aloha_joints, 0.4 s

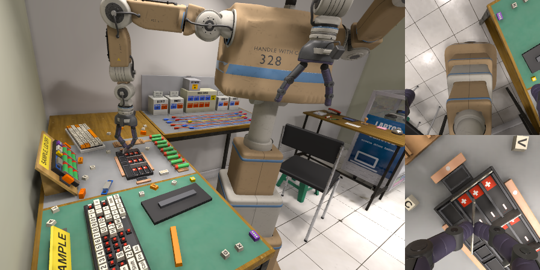R joints -3 97 -99 104 12 -7 11, -23 -575 58, 0 -1 -100, 23 97 0, 0, tips 0 -6 146, 0 7 146. L joints 120 -13 -91 90 -81 29 -75, 283 -26 380, 0 0 -100, 0 -100 0, 126, tips 0 75 146, 0 -74 147. Torso joints 638. Base. Camera 827 -379 482, -91 14 -38, 10 99 11
[2.098, -0.233, -1.591, 1.565, -1.420, 0.510, -1.309, 1.00, 0.000, 0.075, 0.146, 0.000, -0.074, 0.147, -0.057, 1.696, -1.725, 1.810, 0.218, -0.116, 0.186, 0.00, 0.000, -0.006, 0.146, 0.000, 0.007, 0.146, 0.638, 0.000, 0.000, 0.000]

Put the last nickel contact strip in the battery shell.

[2.098, -0.233, -1.591, 1.566, -1.420, 0.510, -1.308, 1.00, 0.000, 0.075, 0.146, 0.000, -0.074, 0.147, 0.121, 1.676, -1.482, 1.999, -0.217, -0.322, 0.896, 0.00, 0.000, 0.003, 0.142, 0.000, -0.006, 0.139, 0.638, 0.000, 0.000, 0.001]
